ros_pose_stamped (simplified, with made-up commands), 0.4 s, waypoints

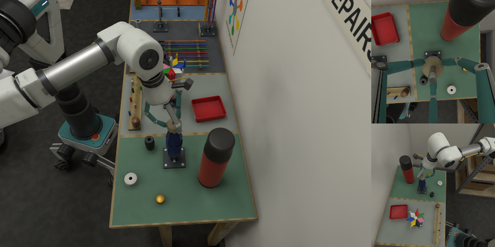R 648 -222 254, 23 8 -97, -21 -97 -13, 41, tips 0 -27 198, 23 14 199, -23 14 199. Base. Camera 788 -625 911, -13 53 -84, 95 30 4
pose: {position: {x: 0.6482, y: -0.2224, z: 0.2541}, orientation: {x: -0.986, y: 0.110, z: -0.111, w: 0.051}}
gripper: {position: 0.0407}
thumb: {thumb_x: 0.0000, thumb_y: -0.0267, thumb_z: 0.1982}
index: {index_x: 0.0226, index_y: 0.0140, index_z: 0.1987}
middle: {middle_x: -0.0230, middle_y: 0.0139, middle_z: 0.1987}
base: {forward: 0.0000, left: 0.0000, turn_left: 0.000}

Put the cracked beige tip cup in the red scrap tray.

pose: {position: {x: 0.6505, y: -0.2141, z: 0.3636}, orientation: {x: -0.986, y: 0.102, z: -0.120, w: 0.055}}
gripper: {position: 0.0260}
thumb: {thumb_x: 0.0000, thumb_y: -0.0083, thumb_z: 0.1930}
index: {index_x: -0.0015, index_y: -0.0008, index_z: 0.1900}
middle: {middle_x: 0.0013, middle_y: -0.0009, middle_z: 0.1899}
base: {forward: 0.0001, left: 0.0001, turn_left: 0.000}
